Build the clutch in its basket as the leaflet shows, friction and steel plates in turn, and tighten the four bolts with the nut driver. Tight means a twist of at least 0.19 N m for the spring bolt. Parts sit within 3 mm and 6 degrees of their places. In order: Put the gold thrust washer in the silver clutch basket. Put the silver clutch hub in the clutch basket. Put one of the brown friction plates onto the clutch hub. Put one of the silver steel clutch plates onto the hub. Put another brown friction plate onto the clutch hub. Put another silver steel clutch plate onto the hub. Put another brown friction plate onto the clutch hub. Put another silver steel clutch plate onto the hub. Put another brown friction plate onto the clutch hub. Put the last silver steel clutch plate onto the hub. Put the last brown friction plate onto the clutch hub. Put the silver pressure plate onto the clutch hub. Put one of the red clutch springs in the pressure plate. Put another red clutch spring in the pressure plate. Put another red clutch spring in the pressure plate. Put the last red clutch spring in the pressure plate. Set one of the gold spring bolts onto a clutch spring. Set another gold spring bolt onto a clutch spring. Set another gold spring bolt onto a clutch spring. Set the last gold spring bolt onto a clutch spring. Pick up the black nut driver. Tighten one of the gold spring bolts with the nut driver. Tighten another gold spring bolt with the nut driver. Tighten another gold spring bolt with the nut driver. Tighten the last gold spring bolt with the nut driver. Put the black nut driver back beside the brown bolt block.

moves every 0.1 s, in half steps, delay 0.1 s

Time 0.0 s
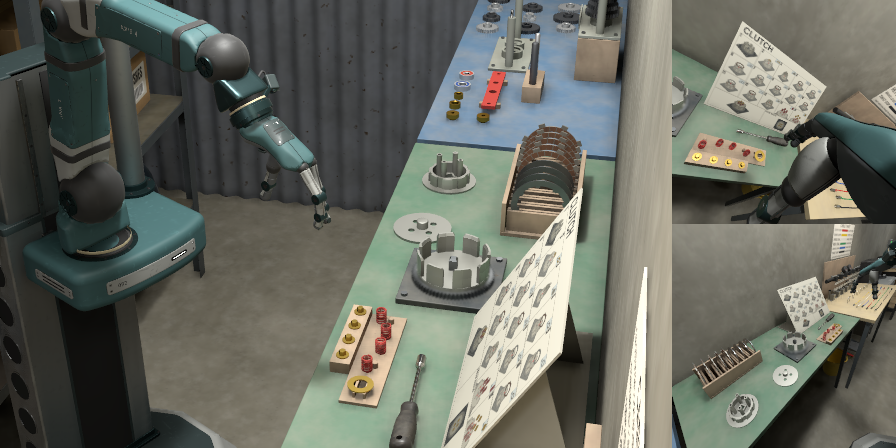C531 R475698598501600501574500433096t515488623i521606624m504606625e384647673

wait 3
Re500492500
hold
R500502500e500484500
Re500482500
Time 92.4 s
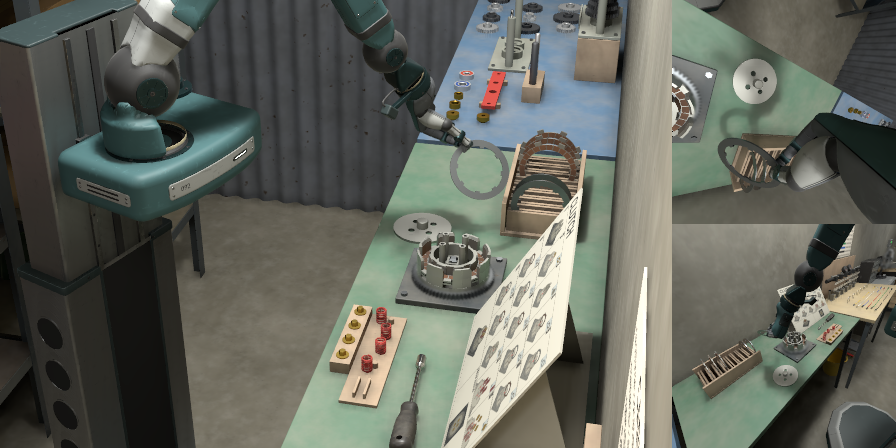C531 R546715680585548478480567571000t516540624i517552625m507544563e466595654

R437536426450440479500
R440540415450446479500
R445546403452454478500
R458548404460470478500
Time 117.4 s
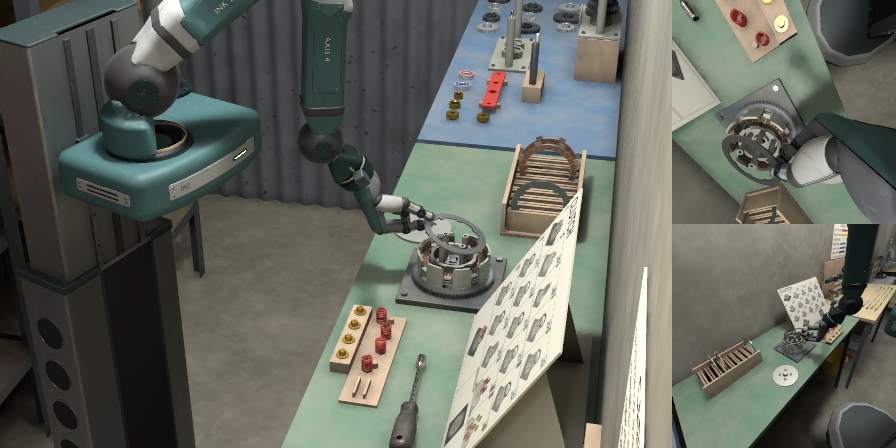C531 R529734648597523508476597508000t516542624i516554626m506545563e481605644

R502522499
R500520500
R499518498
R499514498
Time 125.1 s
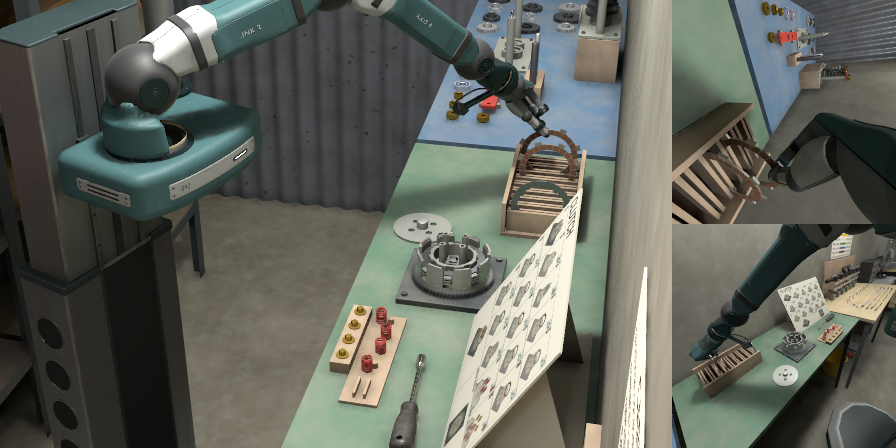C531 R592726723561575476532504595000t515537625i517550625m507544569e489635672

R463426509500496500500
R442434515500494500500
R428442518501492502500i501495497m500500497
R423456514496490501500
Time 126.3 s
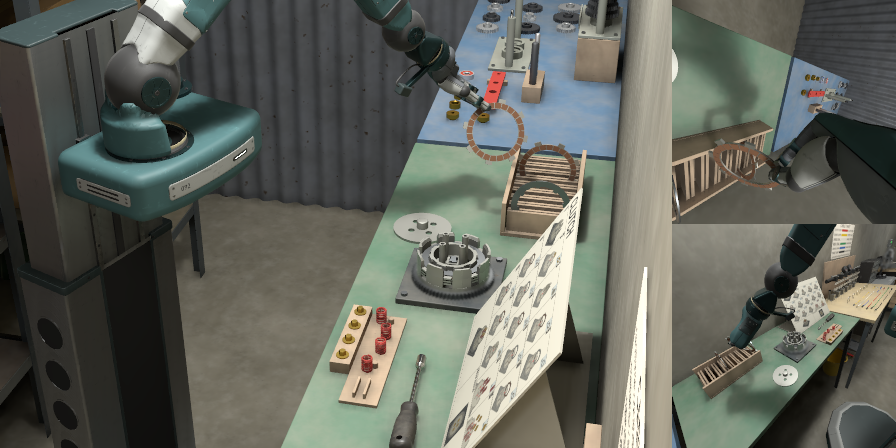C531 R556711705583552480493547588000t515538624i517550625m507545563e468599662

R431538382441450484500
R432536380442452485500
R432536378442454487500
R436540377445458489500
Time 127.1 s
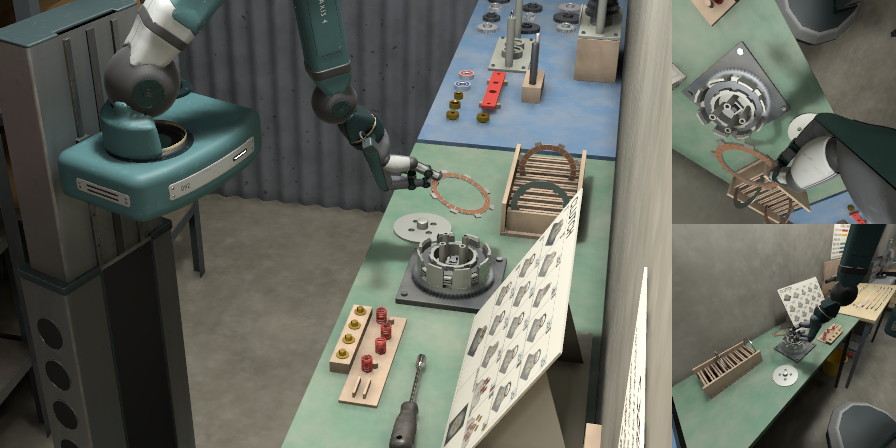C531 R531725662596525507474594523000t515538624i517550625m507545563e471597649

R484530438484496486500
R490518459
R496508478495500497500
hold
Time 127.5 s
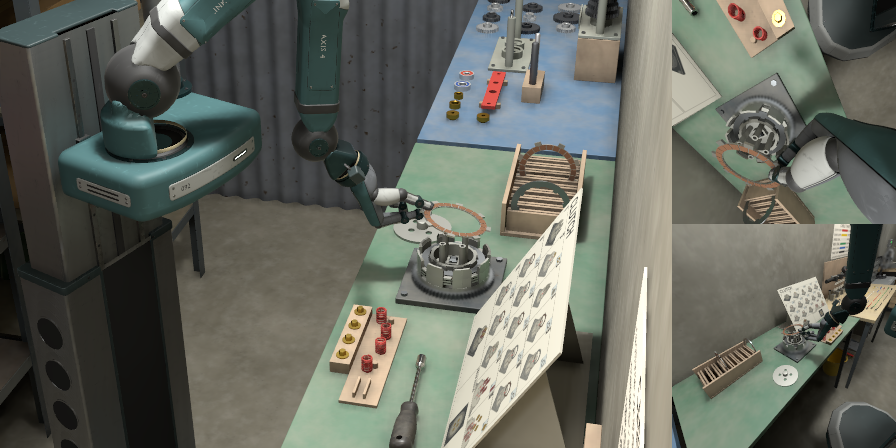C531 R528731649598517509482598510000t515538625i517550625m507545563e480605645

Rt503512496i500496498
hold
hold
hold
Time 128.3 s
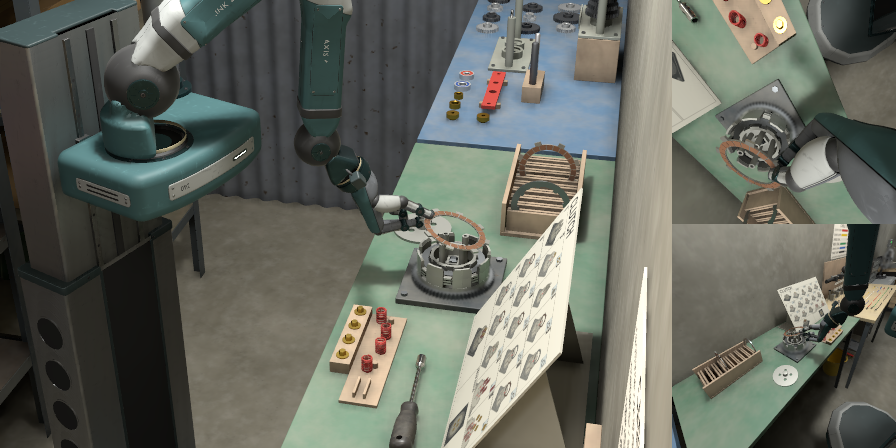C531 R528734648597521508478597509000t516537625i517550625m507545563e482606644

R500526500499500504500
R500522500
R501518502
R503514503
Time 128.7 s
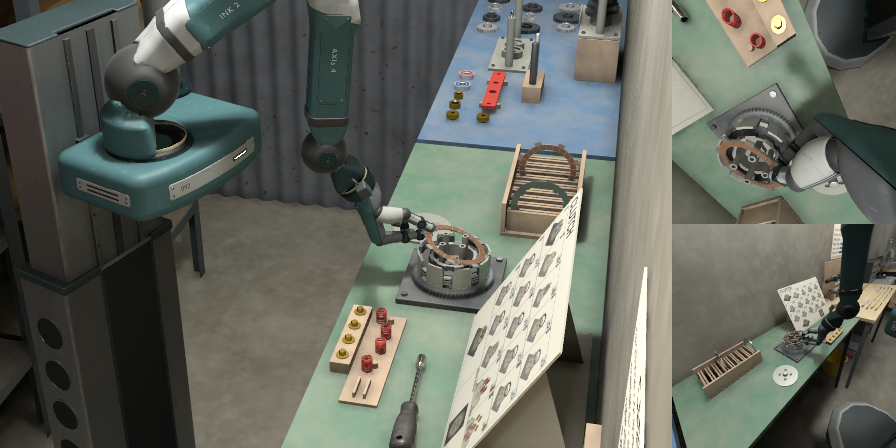C531 R529741647596525507474596508000t516537625i517550625m507545563e485611645

R501508502
hold
hold
hold
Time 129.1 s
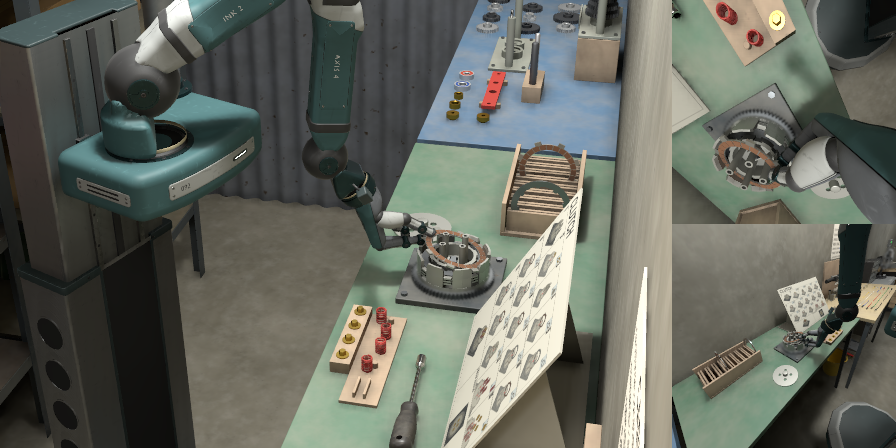C531 R529742648596525508474596508000t516537625i517550625m507545563e486612645

Rt501507498i500498499
Rt499500500i500501500
Rt500498500i500502501
R500500500t500496499i499504501
Rt500492499i498513501m500499503
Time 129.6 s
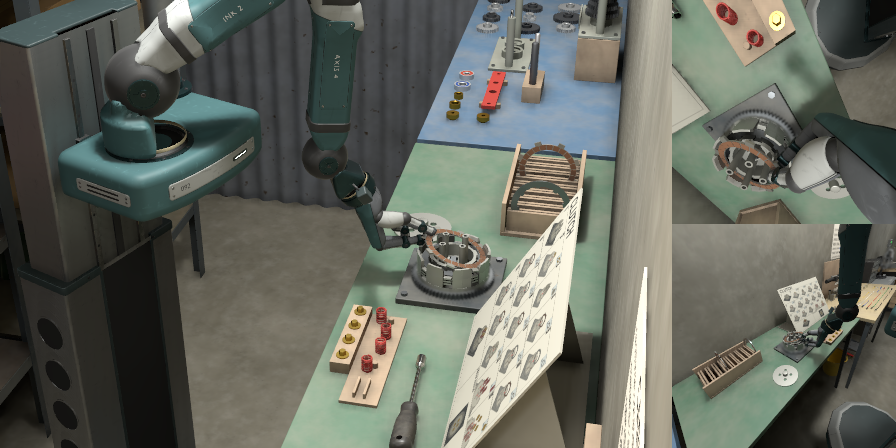C531 R529742648596525508474596508000t515535625i517551625m507545563e486612645

Rt500491500i497517501m500500506
Rt500497500i499511500m500500506
Rt500504500i499506500m500498505
R497502505500498500500t500505500i499506500m500498504
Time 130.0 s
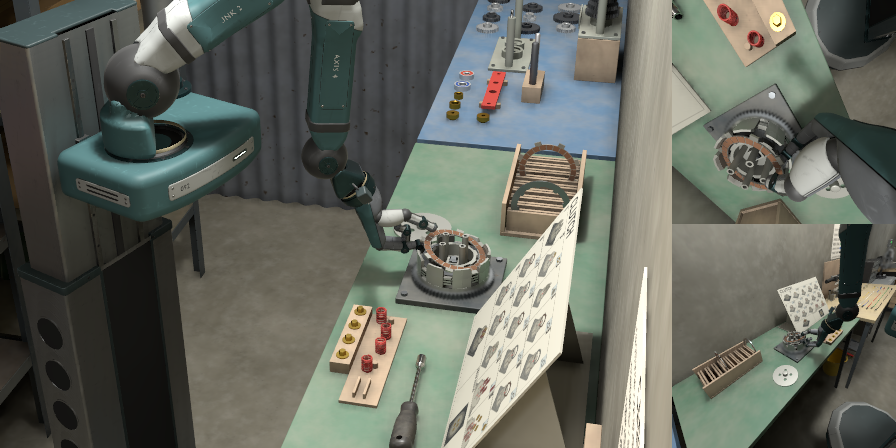C531 R529742647596525508474596508008t515528624i516558625m507544569e486612645

R490500509m500499504
R481496512500496500500i499508501
R475492513500496500500i498509502
R475486513500496500500i498508502m499501501
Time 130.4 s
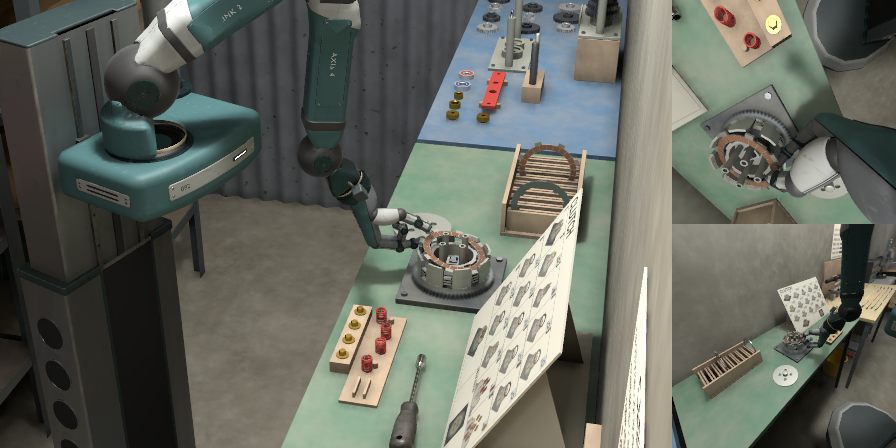C531 R526741649596525510474596507004t515532624i516559624m507543573e486612646

R478478510
R485478506500498500500i500498500
R492488502i501496500
R498496501
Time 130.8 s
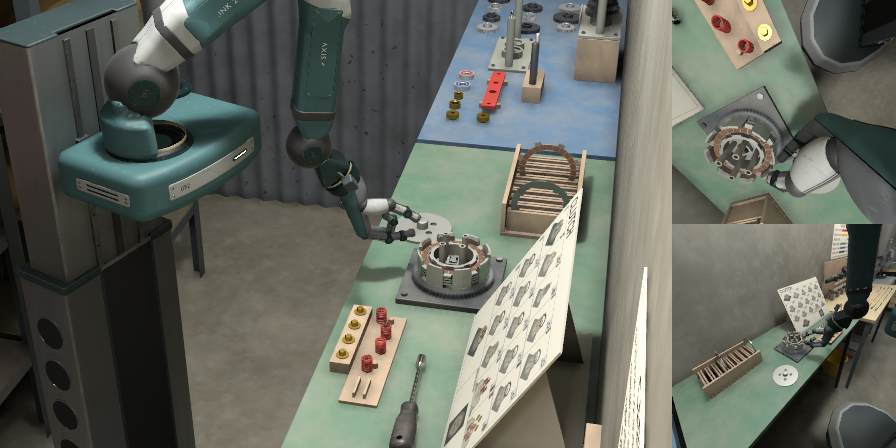C531 R522737651596525512474596507006t515532624i515563626m506544574e482608647

hold
hold
hold
R513496509509508502500
R526490519518516503500
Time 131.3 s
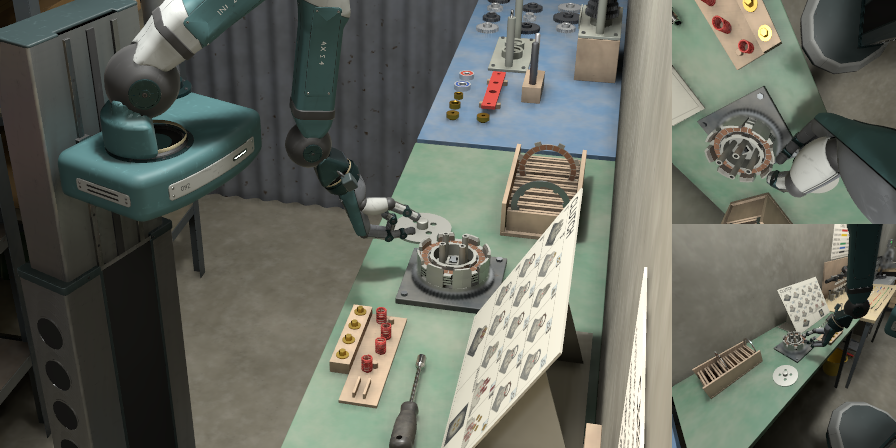C531 R522737651596525512474596507005t515532624i516561626m506544574e482607647

R542482530527528507500
R557476538536538510500
R570470549544548515500
R579466557548556515500
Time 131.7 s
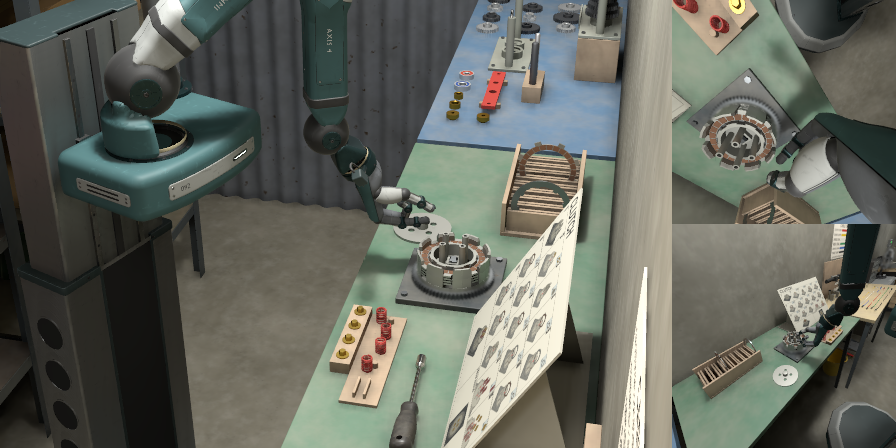C531 R530734656596529498473592530005t515532624i516561626m506544574e478604649

R582464560551560517500
R583464557551562517500
R583464557549562517500
R581464556549562517500
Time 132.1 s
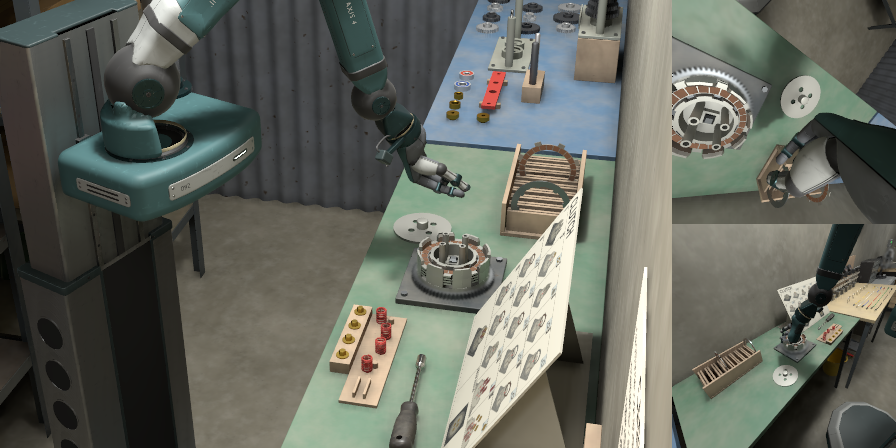C531 R547728666584546472484571569005t515533624i516561626m506544574e474601652

R581464556547564518500
R580466554547564518500
R574468549542560515500
R568472543539554514500
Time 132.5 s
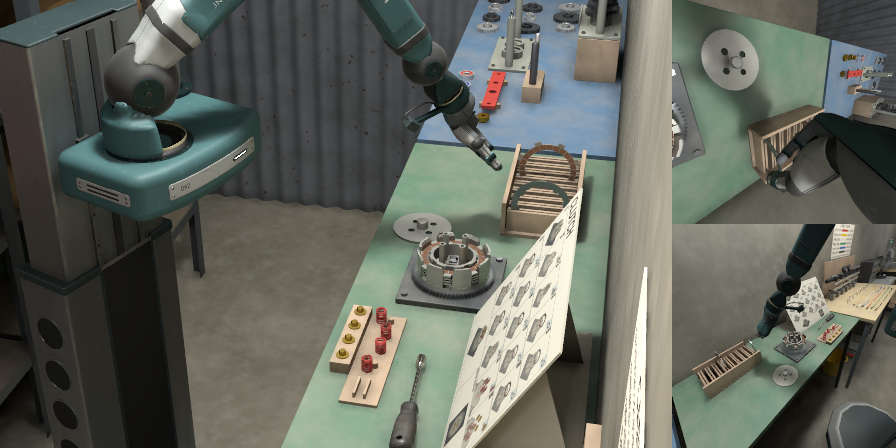C531 R563721677560568458513543589005t515533624i516561626m506544574e477604654

R559486533532544510500
R550502523523534508500
R540526509514522504500
R535544500506510500500
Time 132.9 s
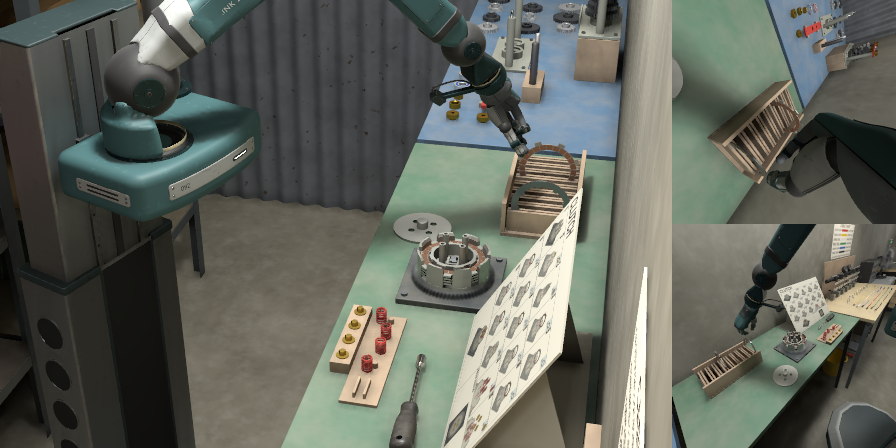C531 R576719684537583459542525587005t515533624i516561626m506544574e484613656

R527548494502504499500
R519538494
R510520497
R502508499
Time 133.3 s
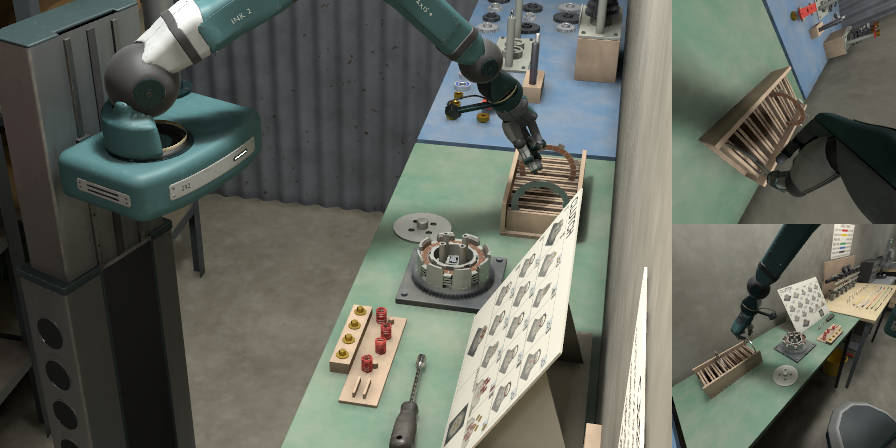C531 R581728684535584459545524586005t515533624i516561626m506544574e488620657

hold
hold
hold
R505510495500502500500
R509520489
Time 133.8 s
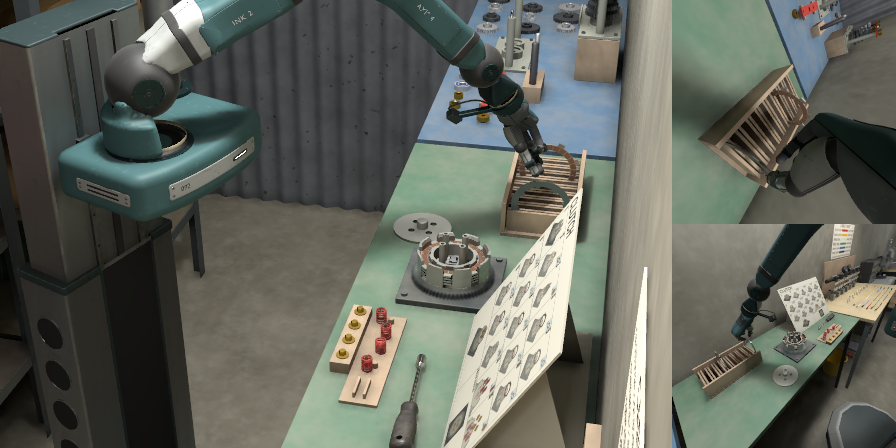C531 R582729684536584459545523586005t515533624i516561626m506544574e489621657

R512526490
R513524494
hold
R501504498
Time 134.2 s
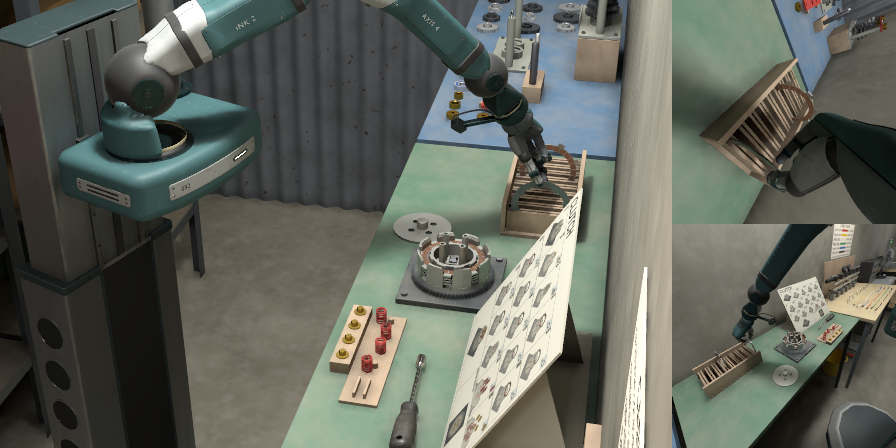C531 R584733682535584458545524586005t515533624i516561626m506544574e491625657

hold
hold
Rt500505500i500494500
hold
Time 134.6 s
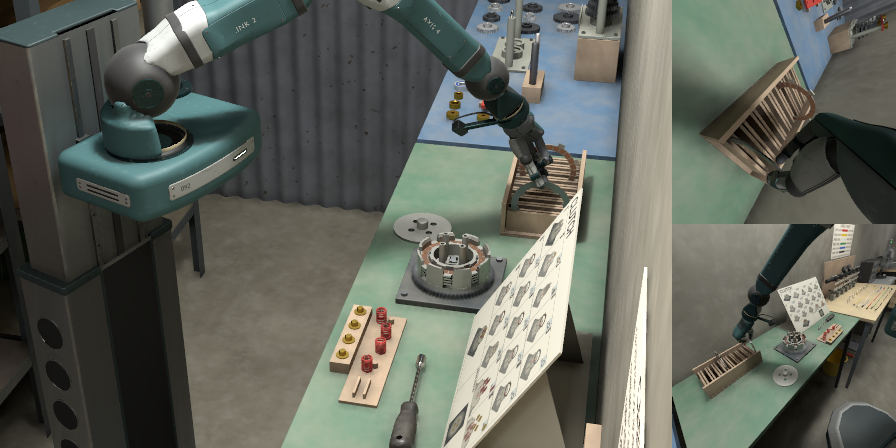C531 R584734682535584458546524586005t515533624i516561626m506544574e491625657

R500500500t500505500i501493500
Rt500505500i501493499
Rt500504500
Ri500498500
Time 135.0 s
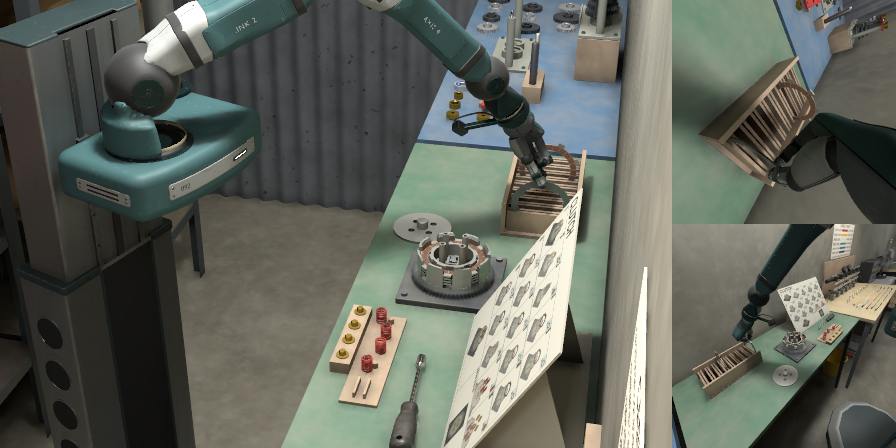C531 R584734682536584458546524586000t515538625i516554626m506544574e491625657

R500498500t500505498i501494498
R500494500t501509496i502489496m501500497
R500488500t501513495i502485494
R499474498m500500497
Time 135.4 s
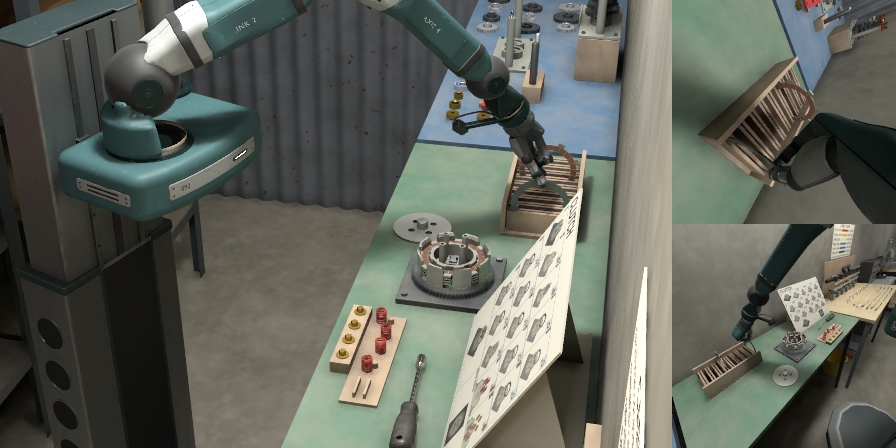C531 R584733682535584458546524586000t515539624i516552626m506544572e491625657

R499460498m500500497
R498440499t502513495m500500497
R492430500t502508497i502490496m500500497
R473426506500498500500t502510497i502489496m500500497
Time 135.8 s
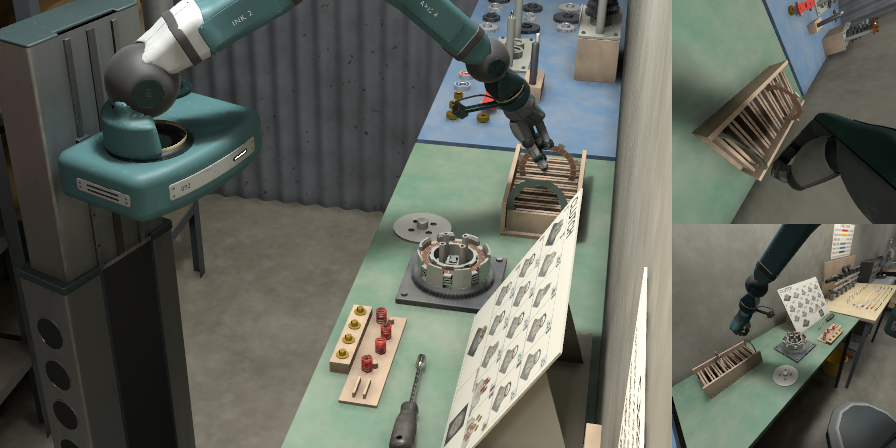C531 R584722682536584458545523586000t514542623i517550625m506544568e487617656

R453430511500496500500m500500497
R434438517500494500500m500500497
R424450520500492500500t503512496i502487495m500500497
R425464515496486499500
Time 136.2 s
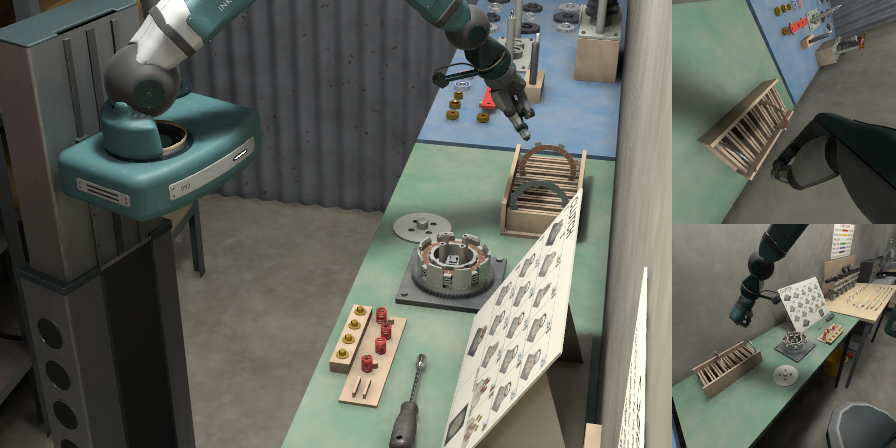C531 R571709685538583460542523588000t513541624i517550625m506544565e476604655

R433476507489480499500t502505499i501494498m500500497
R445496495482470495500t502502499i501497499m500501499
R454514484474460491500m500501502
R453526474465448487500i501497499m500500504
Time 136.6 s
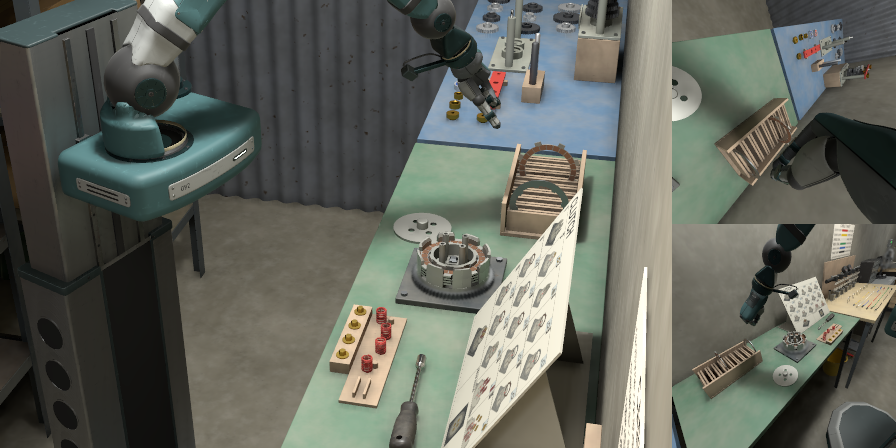C531 R560706685548578460528530591000t514540624i517551625m506544563e469597654

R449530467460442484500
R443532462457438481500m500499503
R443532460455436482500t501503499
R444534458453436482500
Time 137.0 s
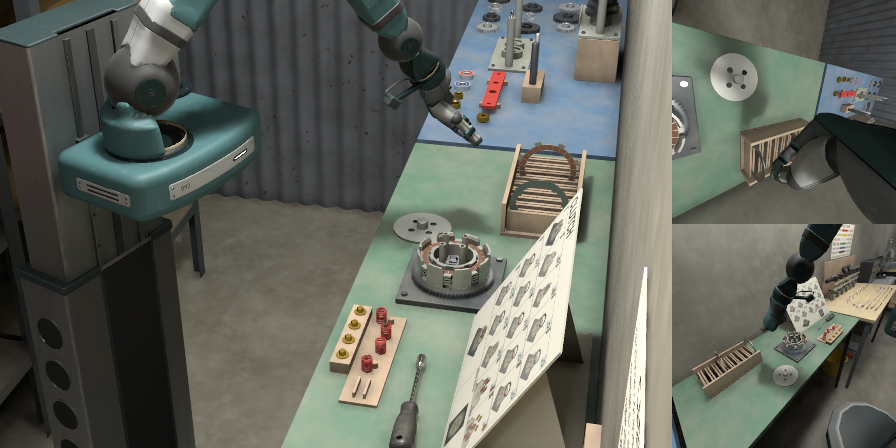C531 R550712678573559466495555584000t514540624i517551626m506544567e466594653

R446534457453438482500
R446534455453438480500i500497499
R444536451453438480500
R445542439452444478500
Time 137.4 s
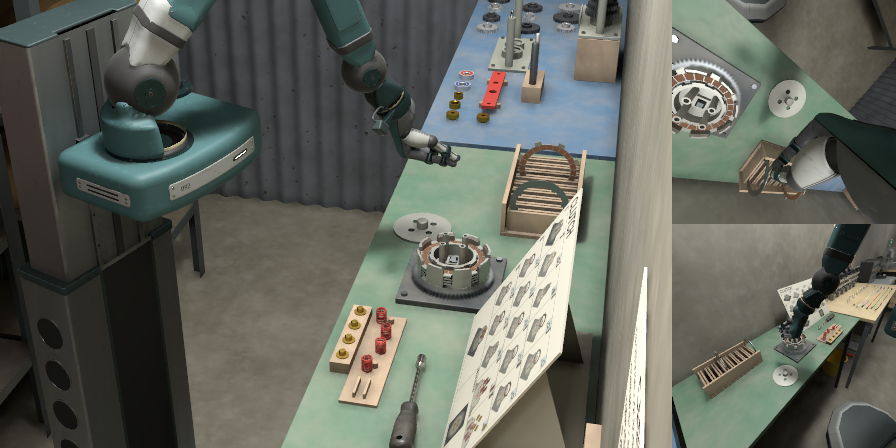C531 R540718670592538488473581553000t514540624i517551625m506544568e465593651

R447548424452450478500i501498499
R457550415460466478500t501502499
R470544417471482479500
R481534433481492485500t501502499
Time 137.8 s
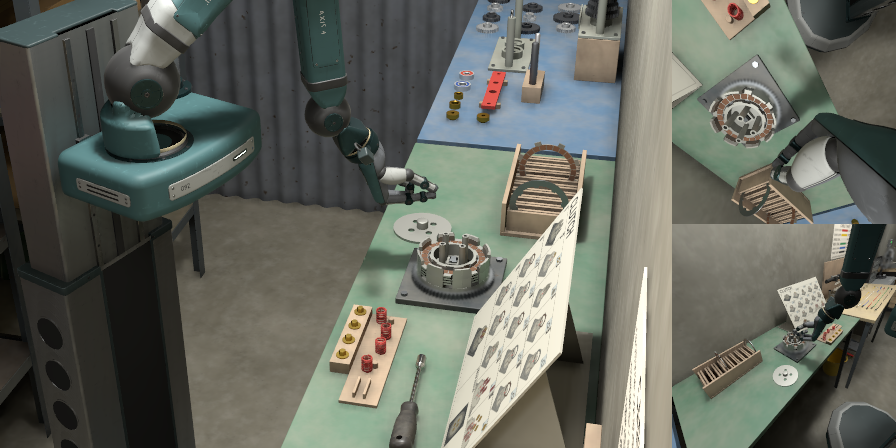C531 R530727656597522508477596518000t514540624i518551625m506544568e473598648

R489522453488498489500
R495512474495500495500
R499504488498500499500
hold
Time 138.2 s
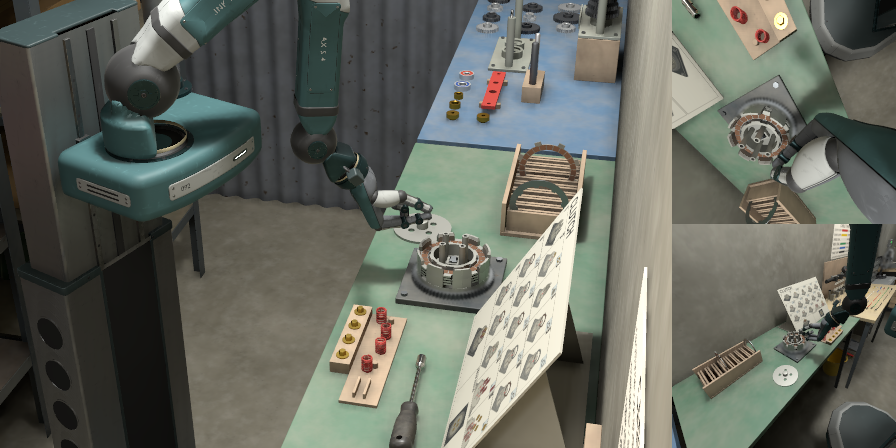C531 R528731648598517509483598510000t514540623i518551625m506544568e480605645

R499500498
hold
hold
R510496507509508502500t501501500i500499500m500500501
R524492518518516505500t501497500i500504501m500500503
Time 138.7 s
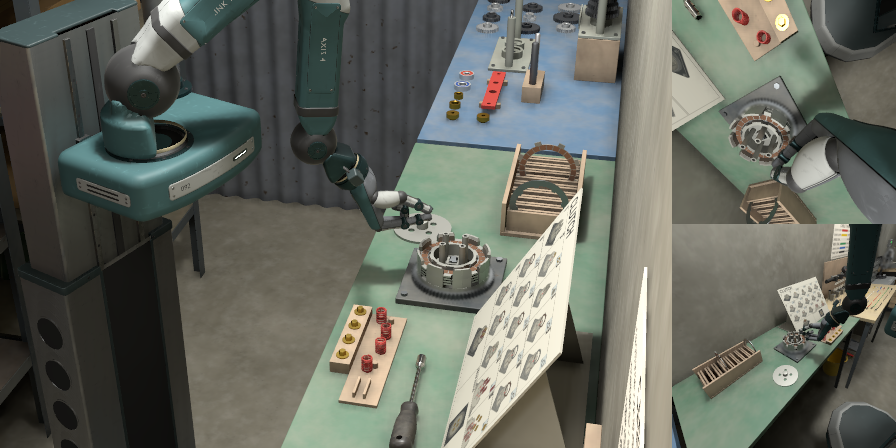C531 R528731648598517508483598510000t514540623i518551625m506544568e481605644

R538486533530524510500t501492501i499509501m500500505
R550482544539534512500t501492500i499510500m500500505
R563478553548544515500i498508500
R571474559551550519500t500498500i498503499m500500502
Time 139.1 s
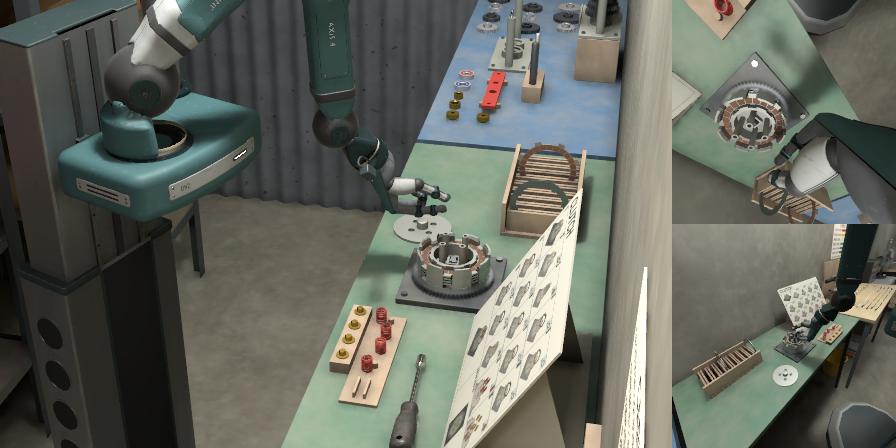C531 R537728655597524493480591536003t515533624i517560626m506543573e477602647

R574472562554554520500i499501500
R575472564552556522500
R574472562552558522500
R572472563550560521500
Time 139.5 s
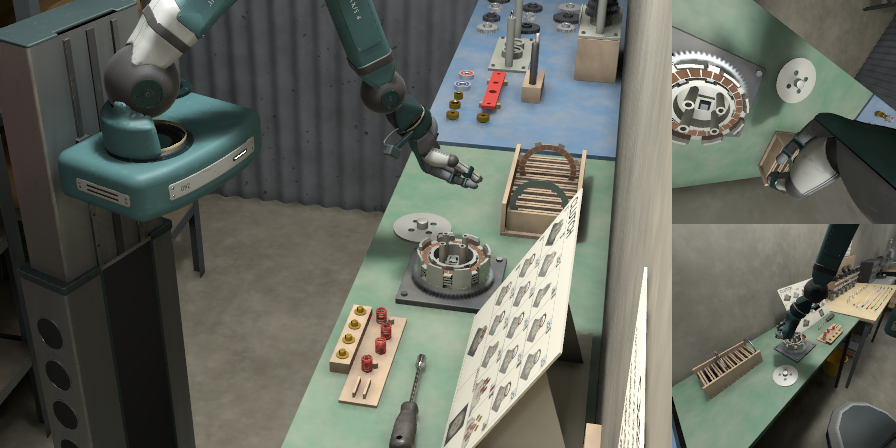C531 R554723668581549467493564577006t515532624i516562626m506543574e474600651

R571474561550560521500
R572474556547560520500
R567476554543558519500
R561480547538554518500
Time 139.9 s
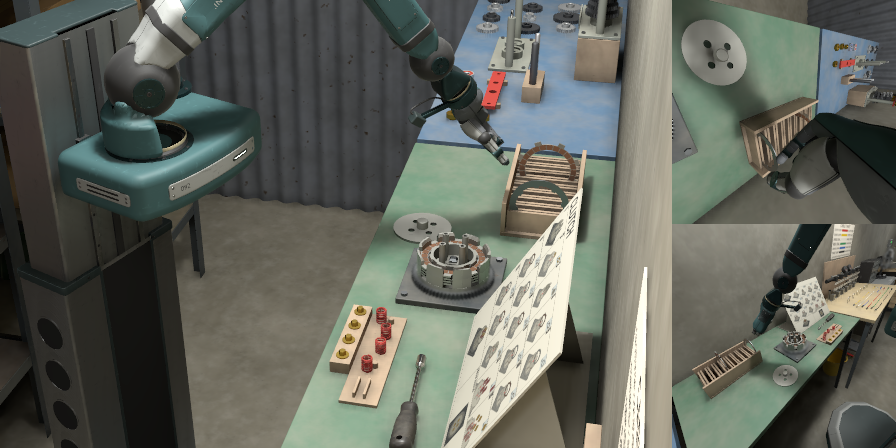C531 R568719679554572457522537590006t515532624i516562626m506543574e478605654

R554490536531544514500t500501501
R547506526524534510500
R539530512514520504500t500501500
R534546501506510500500
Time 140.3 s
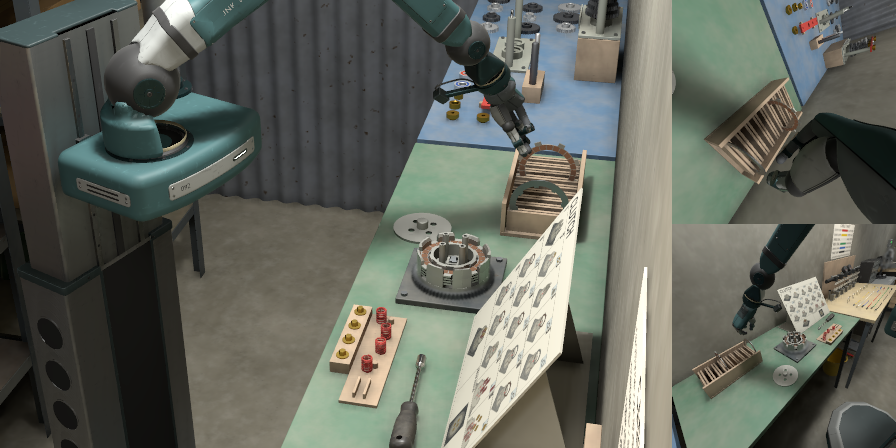C531 R576719684537583459542525587005t515532625i516562626m506543574e482611656

R526548495
R519538494499502498500
R510520497
hold
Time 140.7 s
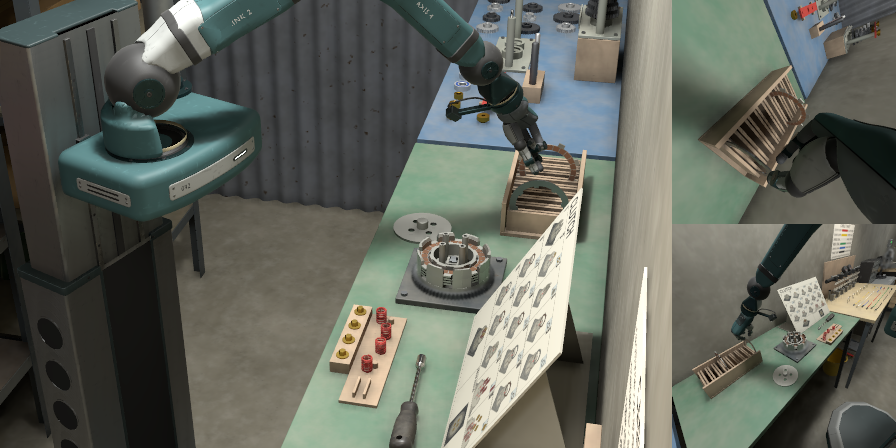C531 R582728683536584459545523586005t515533624i516562626m506543574e488620657

hold
R500500500500500500500
R500500500
hold
R500500500
R501512498
R505522495
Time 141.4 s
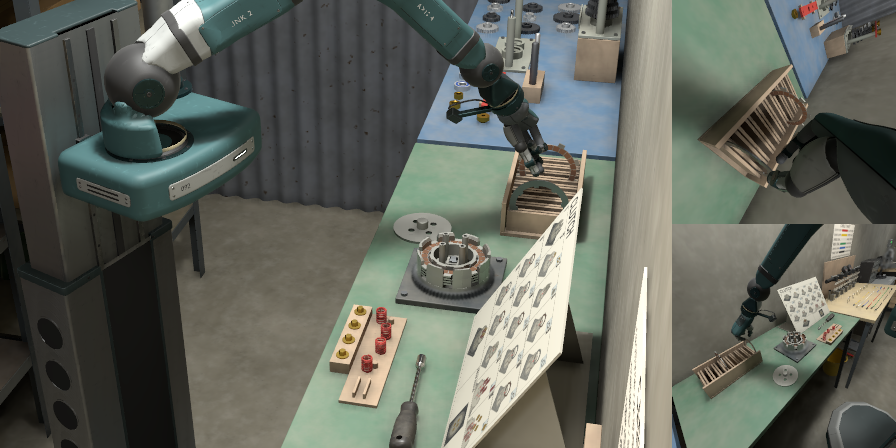C531 R582729684536584459545523586005t515533624i516562626m506543574e489621657

R509528493500502500500
R511522495
R508514498
R504504499
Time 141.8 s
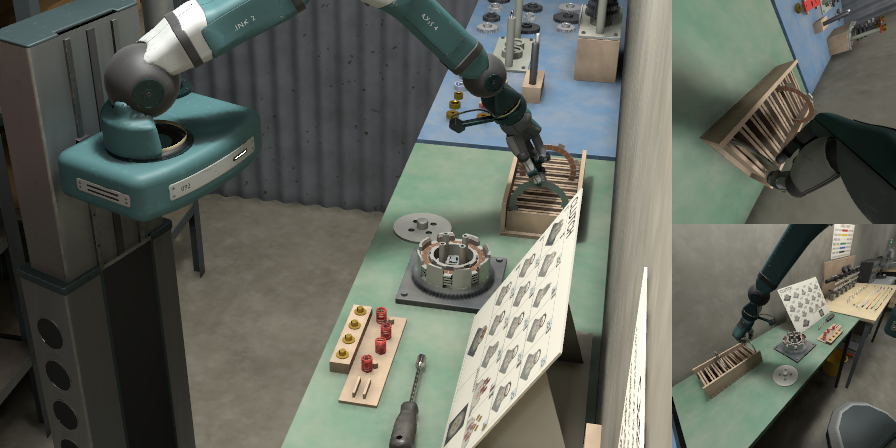C531 R583734683535584458546523586005t515533624i516562626m506543574e490624657

hold
hold
Rt500504500i500495500
hold
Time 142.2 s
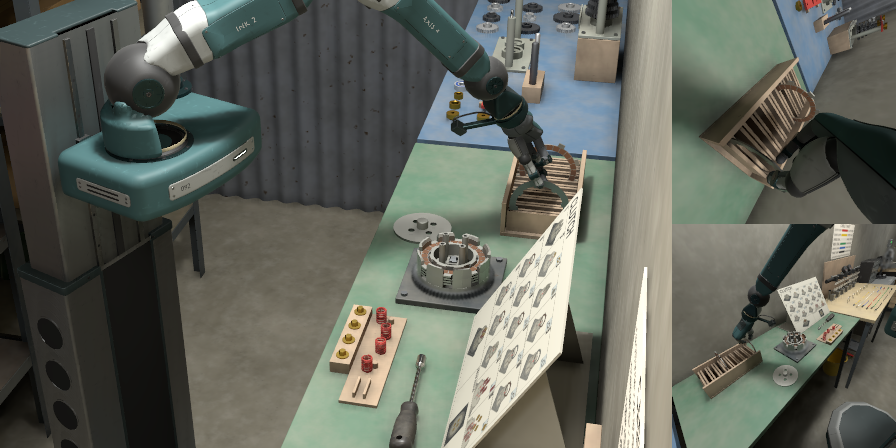C531 R584734682535584458546523586004t515533624i516562626m506543574e491625657

Rt500504500i500494500
Rt500504500i501494500
Rt500504500i501494499
Rt500504500i501495499
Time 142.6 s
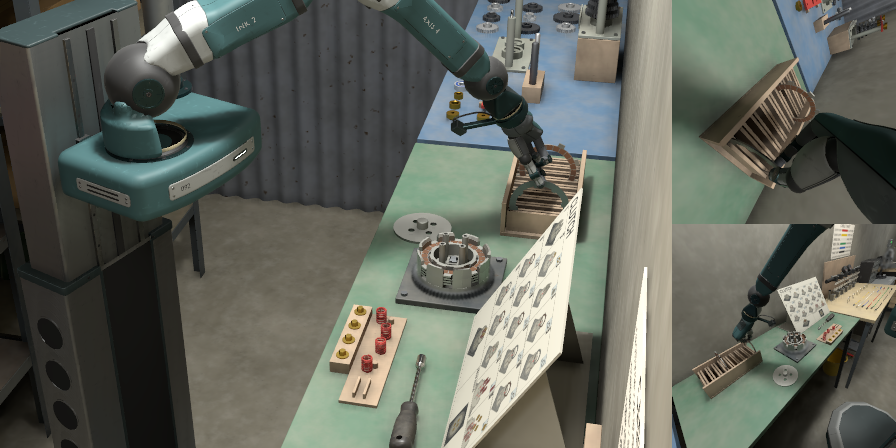C531 R584734683535584458546523586000t515538624i516555626m506543574e491625657

Rt500502499i500495498
Rt501507497i501491497m500500498
Rt501511495i502487495m500500497
Rt501513495i502486495m500500497
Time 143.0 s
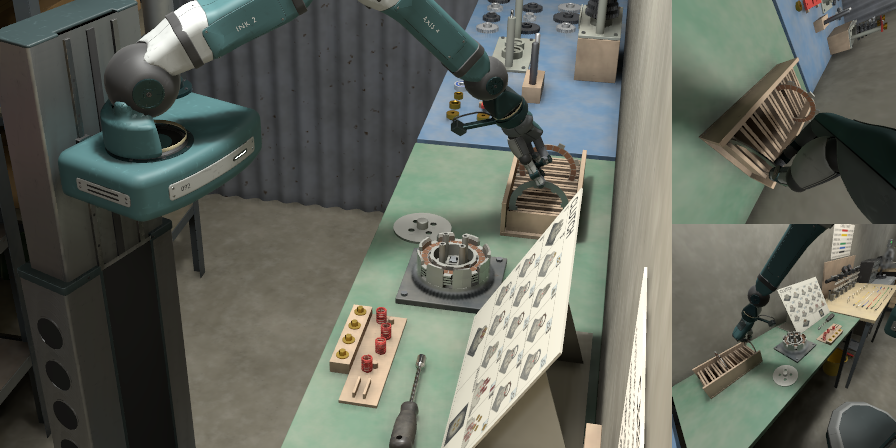C531 R584734683535584458546523586000t515539624i517552625m506543573e491625657

Ri502487495m500500497
Rm500500497
Rm500500497
Rm500500497
R499498498
R499494498m500500497
R499488498
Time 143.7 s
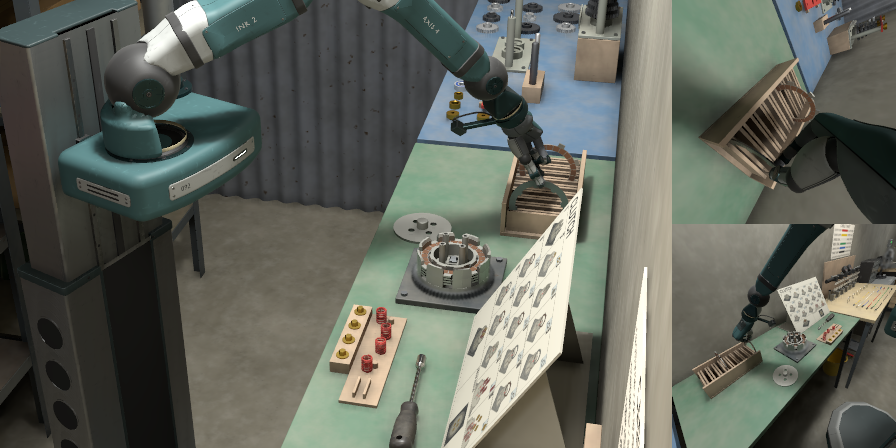C531 R584734683535584458546523586000t515539624i517551625m506544567e491625657

R499474498t502513495m500500497
R500458500
R498440501
R492428500m500501499
